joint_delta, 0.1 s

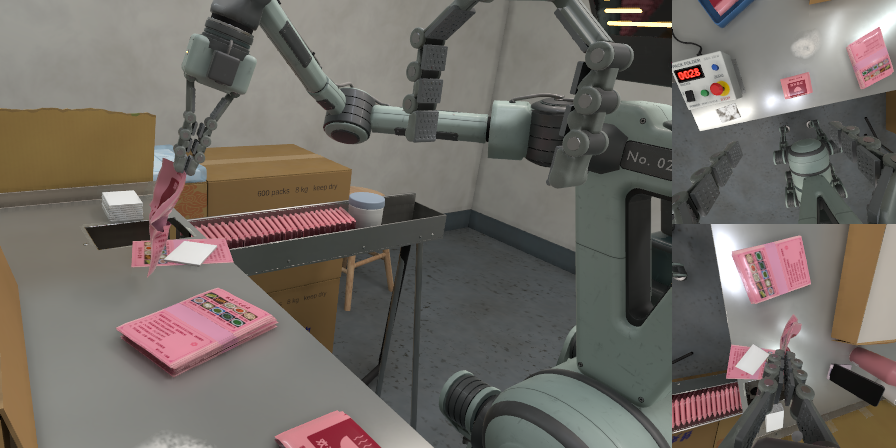R joints 82 52 -47 83 68 -111 -56, 638 -396 935, 30 -7 -95, 92 -23 31, 2. L joints 135 12 -121 62 -43 97 -140, 594 67 1045, 0 0 -100, 0 -100 0, 116. Torso joints 235. Camera 891 308 1121, -56 -76 -34, -82 56 9

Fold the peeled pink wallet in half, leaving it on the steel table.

R565451429371512496458499 L500499499497501501499500 T499
